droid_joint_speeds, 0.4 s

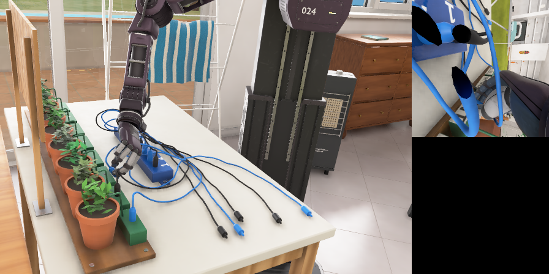R joints -10 68 -43 74 -109 -20 126, 348 -486 49, 45 -50 -74, 74 67 0, 9, tips 13 29 105, 20 50 106, 5 50 106, -8 34 51, -18 34 46. Torso joints 816. Base. Camera 1209 -298 536, -92 3 -40, -1 100 9

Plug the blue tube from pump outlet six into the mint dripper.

[-0.20, 0.06, 0.18, 0.19, 0.26, 0.02, -0.29, 1.00, -0.001, -0.004, 0.000, 0.000, 0.002, 0.001, -0.001, 0.001, 0.001, -0.001, 0.002, -0.006, 0.000, 0.002, -0.004, 0.000, 0.000, 0.000, 0.000]
